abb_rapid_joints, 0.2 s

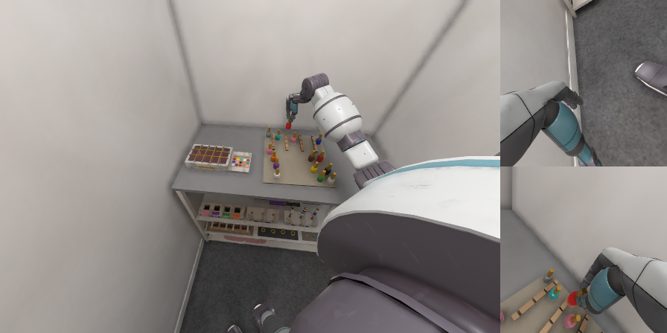R joints 30 48 5 86 38 -76 12, 688 -664 1020, 1 -1 -100, 95 -32 1, 2, tips 21 42 153, 24 72 155, 9 55 79. L joints -10 11 -4 49 1 -23 -5, 78 366 272, -48 25 -84, -85 9 51, 119, tips 22 14 152, 30 -130 154, 6 -130 154. Torso joints 562. Base. Head -32 49. Camera 103 -41 1540, 56 -35 -75, -52 -85 0
T_ROB_R: MoveAbsJ [29.8,48.3,5.0,86.3,37.8,-76.0,11.6], vmax, fine, tool0;
T_ROB_R: g_MoveTo 1.6;
T_ROB_R: Set_thumb [20.9,41.5,153.3];
T_ROB_R: Set_index [24.1,72.2,155.0];
T_ROB_R: Set_middle [8.7,54.8,79.3];
T_ROB_L: MoveAbsJ [-10.3,11.1,-3.7,49.4,0.6,-23.3,-5.4], vmax, fine, tool0;
T_ROB_L: g_MoveTo 119.0;
T_ROB_L: Set_thumb [21.5,13.6,151.9];
T_ROB_L: Set_index [29.9,-129.7,153.6];
T_ROB_L: Set_middle [5.8,-130.2,154.5];
Set_torso [562.4];
Set_base [0.0,0.0,0.0];
Set_head [-31.5,48.6];

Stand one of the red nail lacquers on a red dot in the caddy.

T_ROB_R: MoveAbsJ [32.2,46.2,1.5,89.1,36.3,-78.0,13.3], vmax, fine, tool0;
T_ROB_R: g_MoveTo 0.5;
T_ROB_R: Set_thumb [23.5,54.2,149.9];
T_ROB_R: Set_index [26.0,59.9,151.1];
T_ROB_R: Set_middle [8.7,55.2,79.0];
T_ROB_L: MoveAbsJ [-10.3,11.1,-3.7,49.3,0.7,-23.3,-5.4], vmax, fine, tool0;
T_ROB_L: Set_index [29.9,-129.6,153.6];
T_ROB_L: Set_middle [5.8,-130.1,154.5];
Set_base [-0.1,-0.1,0.0];
